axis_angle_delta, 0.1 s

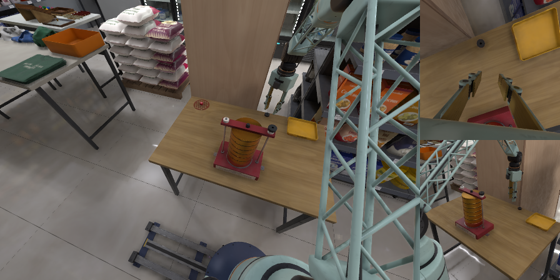R 928 126 178, -2 0 -100, -48 -88 1, 53. Base. Camera 51 235 854, 58 21 -79, 34 -94 0

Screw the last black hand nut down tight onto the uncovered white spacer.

position: 4.4 -0.1 -3.9; rotation: 0.02 -0.06 1.00 14.5; gripper: 5.3
base: 0.0 0.0 0.0
